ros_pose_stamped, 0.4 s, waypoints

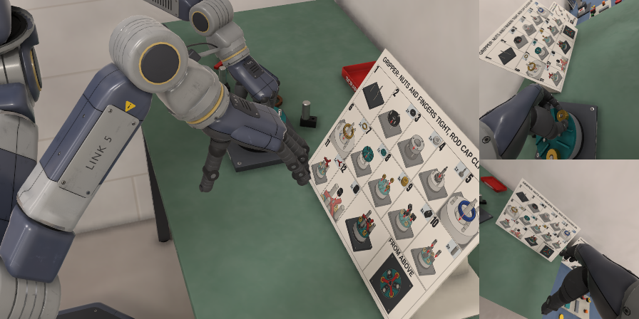R 375 -380 327, 0 0 -100, 100 0 0, 96, tips 15 -12 123, 21 106 124, 4 106 125, -13 107 122, -28 104 102. L 512 43 82, 0 0 -100, -62 79 0, 10, tips 16 -30 124, 15 -66 125, 7 -44 63, -10 -42 57, -22 -42 51. Base. Camera 199 -974 865, 20 74 -64, 96 -28 -2
right_pose: {position: {x: 0.3753, y: -0.3798, z: 0.3268}, orientation: {x: -0.707, y: -0.707, z: 0.001, w: 0.001}}
right_gripper: {position: 0.0960}
right_thumb: {thumb_x: 0.0150, thumb_y: -0.0121, thumb_z: 0.1231}
right_index: {index_x: 0.0211, index_y: 0.1057, index_z: 0.1242}
right_middle: {middle_x: 0.0040, middle_y: 0.1063, middle_z: 0.1253}
right_ring: {ring_x: -0.0125, ring_y: 0.1067, ring_z: 0.1216}
right_little: {little_x: -0.0281, little_y: 0.1044, little_z: 0.1022}
left_pose: {position: {x: 0.5115, y: 0.0434, z: 0.0819}, orientation: {x: 0.327, y: -0.945, z: 0.002, w: 0.001}}
left_gripper: {position: 0.0105}
left_thumb: {thumb_x: 0.0162, thumb_y: -0.0297, thumb_z: 0.1243}
left_index: {index_x: 0.0151, index_y: -0.0661, index_z: 0.1253}
left_middle: {middle_x: 0.0069, middle_y: -0.0443, middle_z: 0.0634}
left_ring: {ring_x: -0.0096, ring_y: -0.0417, ring_z: 0.0567}
left_little: {little_x: -0.0221, little_y: -0.0416, little_z: 0.0514}
base: {forward: 0.0000, left: 0.0000, turn_left: 0.000}

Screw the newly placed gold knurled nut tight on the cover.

right_pose: {position: {x: 0.3752, y: -0.3799, z: 0.3268}, orientation: {x: -0.707, y: -0.707, z: 0.001, w: 0.001}}
right_thumb: {thumb_x: 0.0149, thumb_y: -0.0120, thumb_z: 0.1231}
left_pose: {position: {x: 0.5110, y: 0.0431, z: 0.0819}, orientation: {x: 0.326, y: -0.945, z: 0.002, w: 0.001}}
left_gripper: {position: 0.0159}
left_thumb: {thumb_x: 0.0162, thumb_y: -0.0267, thumb_z: 0.1243}
left_index: {index_x: 0.0150, index_y: -0.0701, index_z: 0.1254}
left_middle: {middle_x: 0.0069, middle_y: -0.0434, middle_z: 0.0643}
left_ring: {ring_x: -0.0096, ring_y: -0.0409, ring_z: 0.0575}
left_little: {little_x: -0.0219, little_y: -0.0417, little_z: 0.0519}
